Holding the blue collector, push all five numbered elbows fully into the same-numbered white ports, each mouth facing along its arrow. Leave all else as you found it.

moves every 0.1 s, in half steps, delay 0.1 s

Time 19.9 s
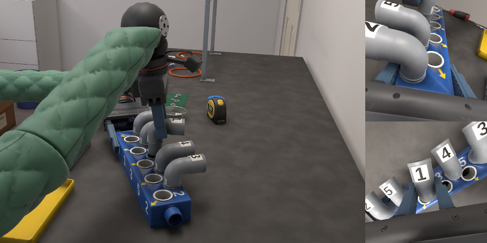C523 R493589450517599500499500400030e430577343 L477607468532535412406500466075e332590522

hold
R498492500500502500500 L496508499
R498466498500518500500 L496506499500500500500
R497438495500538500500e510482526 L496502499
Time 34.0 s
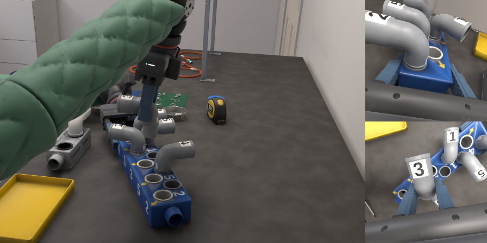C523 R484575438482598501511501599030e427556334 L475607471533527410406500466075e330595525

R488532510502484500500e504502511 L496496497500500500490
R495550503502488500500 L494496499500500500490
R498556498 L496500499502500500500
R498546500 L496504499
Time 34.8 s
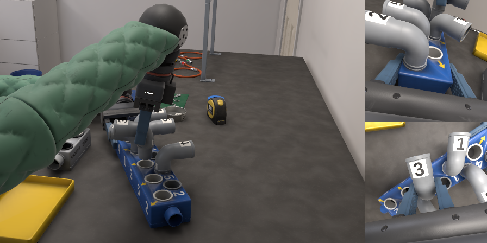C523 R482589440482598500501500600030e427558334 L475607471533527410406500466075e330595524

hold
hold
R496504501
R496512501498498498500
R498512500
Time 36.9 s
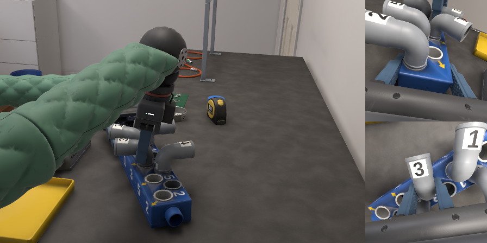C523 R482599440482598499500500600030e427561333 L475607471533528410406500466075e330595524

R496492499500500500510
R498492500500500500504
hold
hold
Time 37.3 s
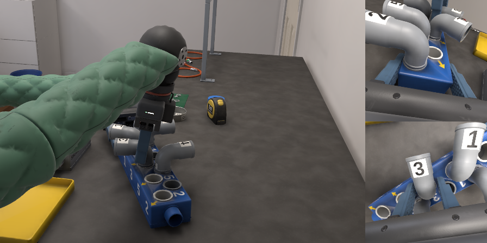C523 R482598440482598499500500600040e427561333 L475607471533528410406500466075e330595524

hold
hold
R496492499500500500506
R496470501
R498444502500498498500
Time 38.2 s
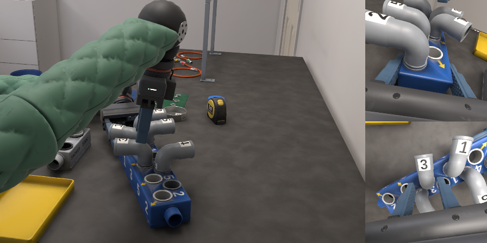C523 R482586440483598497486500599040e428558335 L475607471533528410406500466075e330595524

R497488520498404500500
R498494526500394500500
R496498534500386500500e517496547
R497498542498384500500e515492547
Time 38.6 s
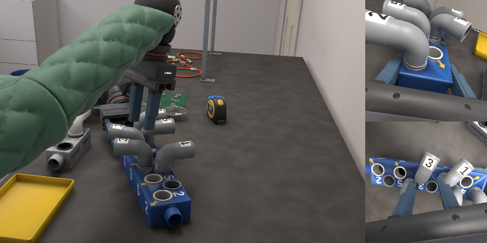C523 R482582443488598487428501569040e430556342 L475607471533528410406500466075e330595524

R496496546498386500500e512494540
R496494548500384500500e513498543
R498496548500386500500e509498532
R498498550500388500500
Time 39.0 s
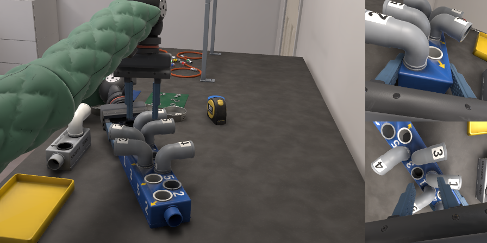C523 R482582453502598482400501491040e432554349 L475607471533528410406500466075e330595524

R495496554500386500500
R495496554500388500500
R495498554500386500500
R493498554500388500500e505502519
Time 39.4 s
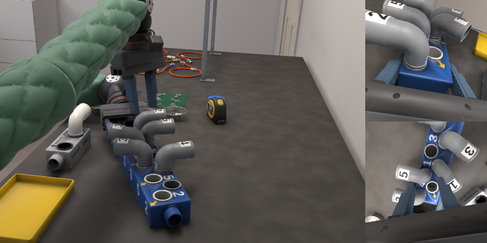C523 R482582463513598488432500427040e433554353 L475607471532528410406500466075e330595524

R492500551500398500500e505502519
R491504545500410500500e505506519
R492512535500430500500e505506519
R494514523500450500500
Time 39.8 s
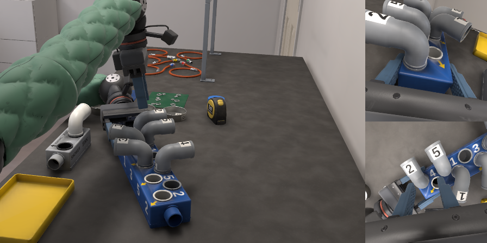C523 R481584475518598502511500401040e434554356 L475607471533528410406500466075e330595524

R496510513500472500500
R495502503500490500500
hold
hold
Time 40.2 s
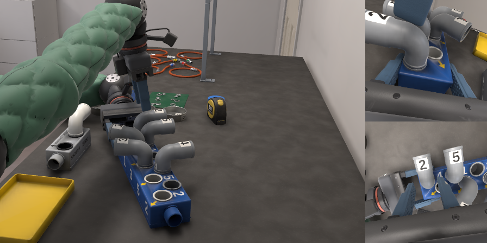C523 R480586478517598506534499406040e434555356 L475607471533528410406500466075e330595524

R498508500
R498522500 L496508499
R498538500 L496510499
R498546498500502500500 L496512499504500501500
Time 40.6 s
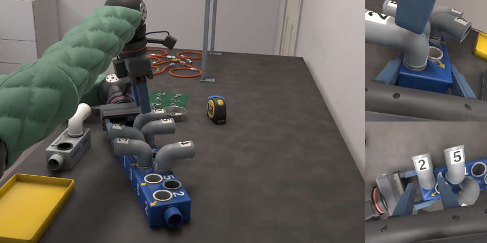C523 R480589478517598506534500406040e434555356 L475607471533528410406500466075e330595524

R498542498 L496514499
R498530500500500500460
R498514500
R498502500
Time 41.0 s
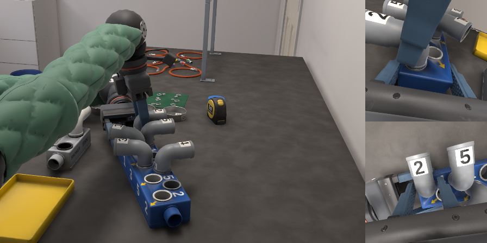C523 R480598478517598505534500406032e434559355 L475607471532528410406500466075e330595524

hold
R498500502500492500500
R497490504500456500500
R495478505500426502500
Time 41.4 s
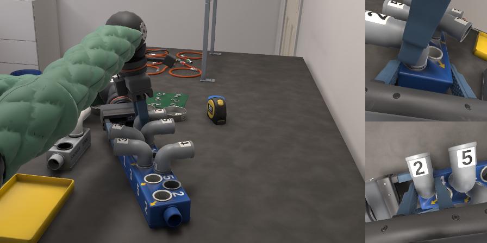C523 R480598478516598506538499408030e434559355 L475607471532528410406500466075e330595523

R498474502500474500500 L496514499
R499472496500552498500e503488517
R499468494500594498500
R499466494502600500500
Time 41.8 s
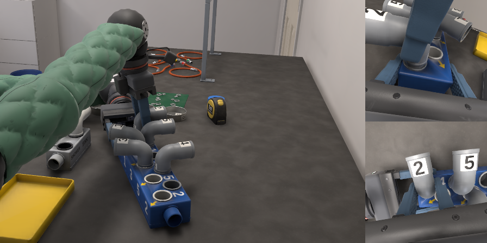C523 R480596478516599506537500407030e434558355 L475607471532528410406500466075e330595524

R497466495502566500500 L496512501
R496470497500526500500 L496510499
R498482500
hold
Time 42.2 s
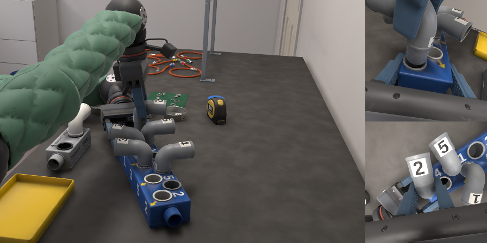C523 R480590477517599500498500400030e435556358 L475607471532528410406500466075e331595524

hold
hold
R496466499500510498500 L496506499500498500500
R496436497500524498500 L496504499
R494428497500538500500
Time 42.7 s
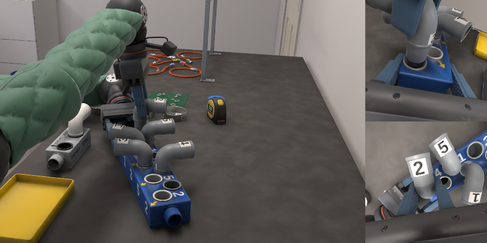C523 R480588477517598499495500400030e435555359 L475607471532528410406500466075e330595524

R497440493500548500500 L494504501
R502460476500558500500e502484514
R504480454500564500500
R509490431500568500500 L496504499
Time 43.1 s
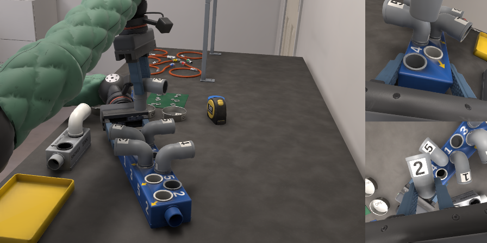C523 R480576475516598494462500407030e435551361 L475607471533528410406500466075e330595524

R514498415498568500500
R519498398498568500500
R521496386498570498500
R521496384498568500500
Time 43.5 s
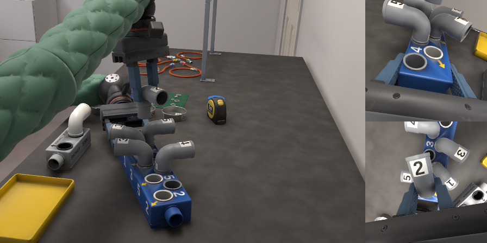C523 R484575457511598486422500438030e433552351 L475607471533528410406500466075e330595524

R521496382496568499500
R521496384496568499500e481504446 L496504501
R521496388498568500500e477494443
R520496394498570502500e478482452
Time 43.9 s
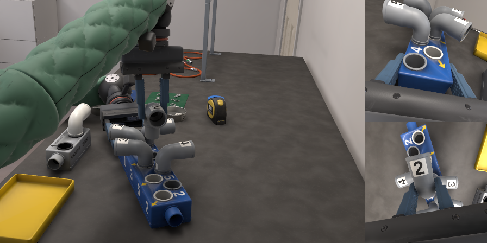C523 R489576433503598481401500483030e428554337 L475607471533528410406500466075e330595524

R515498409498568502500e480484460
R509500433498562500500e486492473
R506508450500552500500e491494482
R503532472500542500500
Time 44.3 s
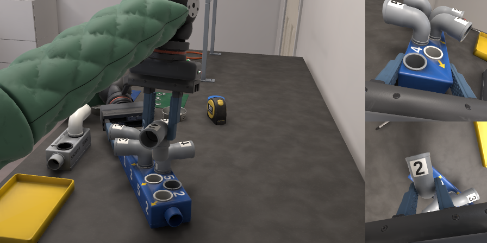C523 R493576413493598480405499532030e423551326 L475607471533528410406500466075e330595524

R499552492500532500500
R498558502
R498546502500506500500
R496524499
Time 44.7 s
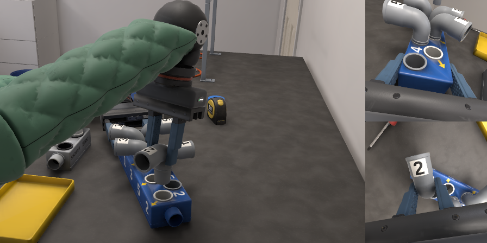C523 R494586410488598482415499553030e421553322 L475607471533528410406500466075e330595524

hold
L496504499
R498496502
hold
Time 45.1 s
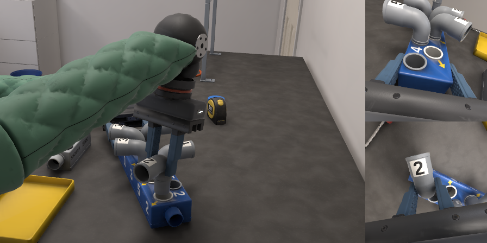C523 R493589410488598483416499554030e421554322 L475607471533528410406500466075e330595524

hold
R498504500
R498510500500498498500
R498512500
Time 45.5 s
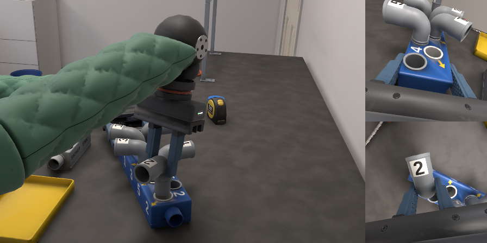C523 R494590410488598483416499554030e421554322 L475607471533528410406500466075e330595524

R498510500
R498508502
R498512500
R498518500498500502500
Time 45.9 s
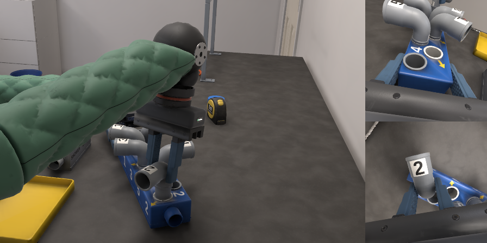C523 R494593410489598483415500553030e421555321 L475607471533528410406500466075e330595524

R498522500
R498530500
R498536500
R498536500
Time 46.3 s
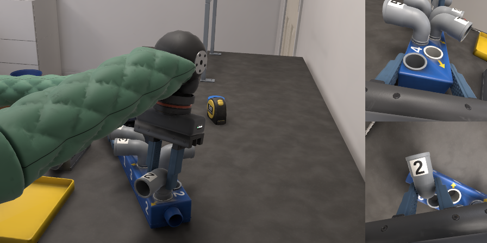C523 R494596410488598482415500553030e421556322 L475607471533528410406500466075e330595524

R498534500
hold
R498520500
R498508500
R498496500
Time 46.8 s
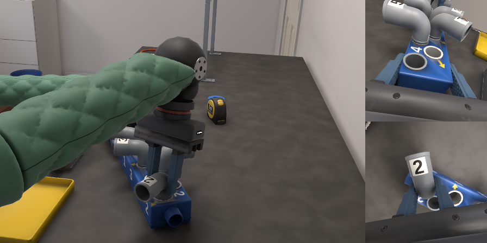C523 R494598410488598481415500553030e421556322 L475607471533528410406500465075e330595524

R498494500
hold
R496494501 L496504501
hold
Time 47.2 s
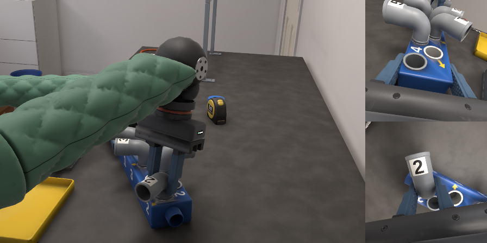C523 R494598410488598481415500553030e421556322 L475607471533528410406500465075e330595524

R496494501500500500510
R496494501500500500504
hold
hold
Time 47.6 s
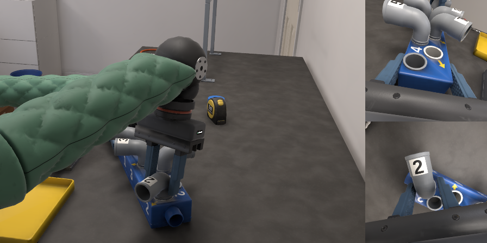C523 R494598410488598481415500553035e421556321 L475607471533528410406500466075e330595524

R498492500500500498506
R498470500
R496444499500496500500
R498432500500482500500e507478517
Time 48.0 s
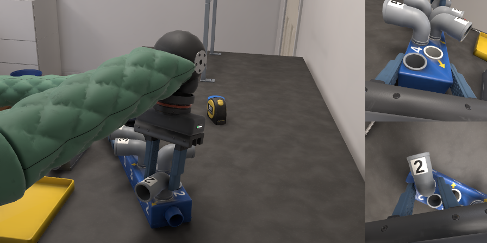C523 R494596410489598482415500553040e421556321 L475607471533528410406500466075e330595525

R500434500500464500500e507478517
R499452504500444500500 Le516488476
R500474510500428500500
R503488519500412500500
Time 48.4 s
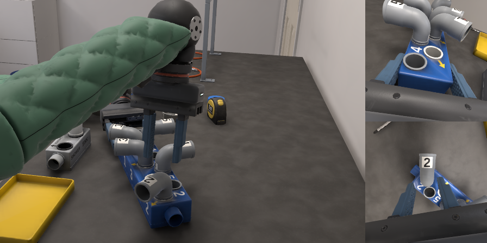C523 R494583411495598479403500523040e421552323 L475607471533528410406500466075e330595525

R506494527500400500500
R504496537502394500500
R503496541502394500500 L496504499502500500500
R501496545502392500500
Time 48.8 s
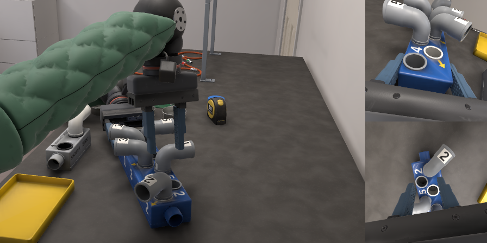C523 R496582417510598482412500452040e422552323 L475607471533528410406500466075e330594525

R502496547502394500500
R500494549502394502500e506494513
R498496548500396502500e506492513
R497500544500404500500e508494515
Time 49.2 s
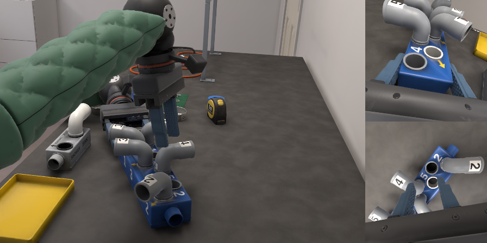C523 R496582427518598495473500404040e422552324 L475607471533528410406500466075e330594525

R496508538500418502500
R497512532500434502500
R496512524502454500500
R496508512502474500500
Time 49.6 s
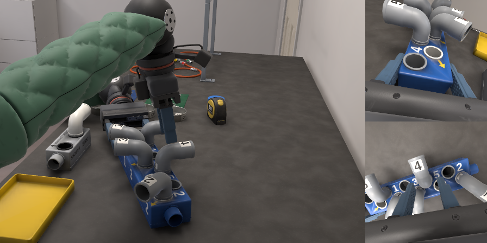C523 R496585435517598504528499404040e423552325 L475607471533528410406500466075e330594525

hold
hold
hold
R498508502 L496506499
R498524502 L496508499
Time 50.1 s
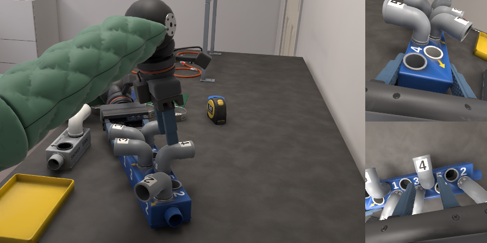C523 R496586436516598506535500406040e423552325 L475607471533528410406500466075e330594525

R498540500 L496510499502500500500
R498546500 L496514499
R498540500 L496516499504500501500
R498530500500500500460
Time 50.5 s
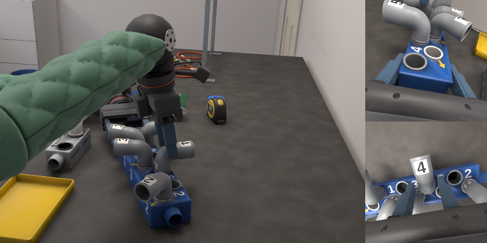C523 R496593436516598506535500406040e423554325 L475607471533528410406500466075e330594524

R498516500
hold
hold
R498496500500508500500
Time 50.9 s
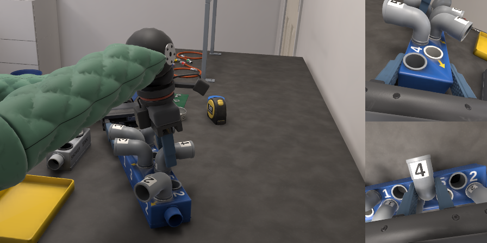C523 R496598436516598506535500406030e423555324 L475607471533528410406500466075e330594524

R499494496500546500500
R499490492500586500500e512486526
R497490491500608500500 L496516501
R495488491500612500500
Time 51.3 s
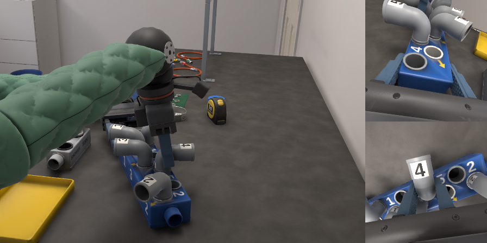C523 R496598435517599501504500400030e423554326 L475607471533528410406500466075e330594524

R493490491500614500500
R491490492502614500500
R489490494500612498500e513492531 L496516499
R488490496500610498500e512490528
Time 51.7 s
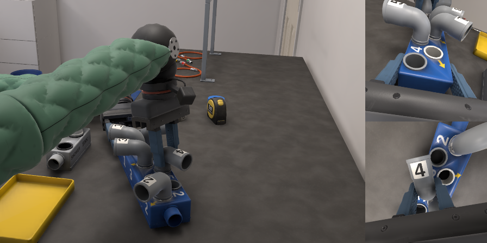C523 R495597433512599488429500429030e425553331 L475607471533528410406500466075e330594524

R488490498500614500500e512494528
R490490500502600500500e512496528
R496490501502530500500
R502490502502452498500
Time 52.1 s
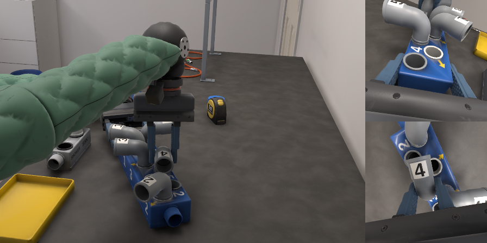C523 R493597432500598482400500499030e427551335 L475607471533528410406500466075e330594524

R506490503502412498500
R506490503500402500500
R505490505500402500500e499500496
R503490507500416500500e497498493
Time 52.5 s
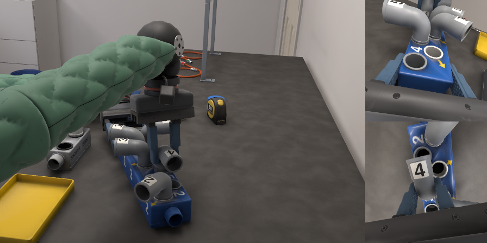C523 R495596433509598485412500452030e426553332 L475607471533528410406500466075e330594525

R498492502500480500500 L496516499
R494494497502552502500
R490494496502590502500
R488494498502596500500 L496516501
